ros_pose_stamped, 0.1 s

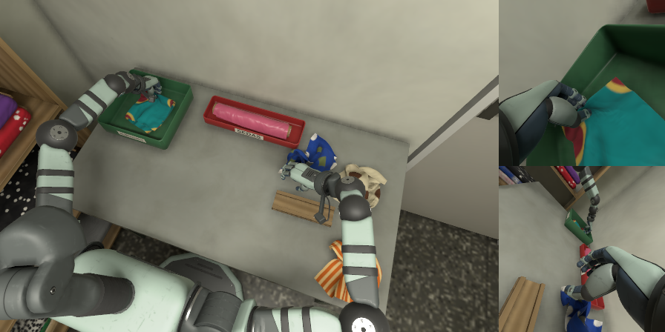R 474 -268 149, 8 24 -97, 33 91 26, 39, tips 12 14 105, 18 66 105, 3 66 106, -11 65 102. L 695 327 30, -2 1 -100, -100 0 2, 0, tips 12 -35 102, 17 -48 104, 3 -48 105, -11 -44 103. Base. Camera 141 -262 957, 39 15 -91, 34 -94 -1
right_pose: {position: {x: 0.4743, y: -0.2681, z: 0.1488}, orientation: {x: 0.173, y: 0.976, z: 0.128, w: 0.019}}
right_gripper: {position: 0.0393}
right_thumb: {thumb_x: 0.0123, thumb_y: 0.0136, thumb_z: 0.1046}
right_index: {index_x: 0.0179, index_y: 0.0655, index_z: 0.1053}
right_middle: {middle_x: 0.0031, middle_y: 0.0656, middle_z: 0.1055}
right_ring: {ring_x: -0.0110, ring_y: 0.0653, ring_z: 0.1021}
left_pose: {position: {x: 0.6946, y: 0.3269, z: 0.0299}, orientation: {x: 0.708, y: -0.706, z: -0.008, w: 0.005}}
left_gripper: {position: 0.0001}
left_thumb: {thumb_x: 0.0119, thumb_y: -0.0352, thumb_z: 0.1022}
left_index: {index_x: 0.0174, index_y: -0.0478, index_z: 0.1044}
left_middle: {middle_x: 0.0030, middle_y: -0.0482, middle_z: 0.1045}
left_ring: {ring_x: -0.0107, ring_y: -0.0440, ring_z: 0.1026}
base: {forward: 0.0000, left: 0.0000, turn_left: 0.000}

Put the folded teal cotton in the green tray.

right_pose: {position: {x: 0.4744, y: -0.2680, z: 0.1488}, orientation: {x: 0.173, y: 0.976, z: 0.128, w: 0.018}}
right_gripper: {position: 0.0396}
right_thumb: {thumb_x: 0.0125, thumb_y: 0.0143, thumb_z: 0.1046}
right_index: {index_x: 0.0179, index_y: 0.0657, index_z: 0.1054}
right_middle: {middle_x: 0.0031, middle_y: 0.0657, middle_z: 0.1055}
right_ring: {ring_x: -0.0110, ring_y: 0.0655, ring_z: 0.1022}
left_pose: {position: {x: 0.6963, y: 0.3267, z: 0.0269}, orientation: {x: 0.708, y: -0.706, z: -0.010, w: 0.008}}
left_gripper: {position: 0.0000}
left_thumb: {thumb_x: 0.0146, thumb_y: -0.0453, thumb_z: 0.0981}
left_index: {index_x: 0.0170, index_y: -0.0401, index_z: 0.1014}
left_middle: {middle_x: 0.0032, middle_y: -0.0450, middle_z: 0.1032}
left_ring: {ring_x: -0.0107, ring_y: -0.0447, ring_z: 0.1026}
